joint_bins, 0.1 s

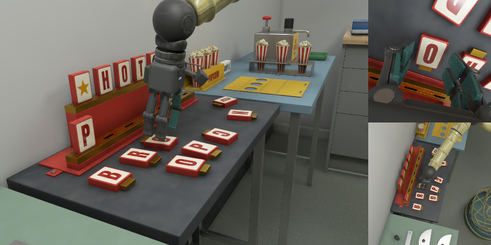R joints 106 -2 64 85 101 61 -115, 730 272 52, 16 6 -99, -30 95 1, 61. Torso joints 603. Camera 254 782 320, 59 -73 -35, -78 -62 -2

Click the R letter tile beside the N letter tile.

127 127 127 127 127 127 129 139 128
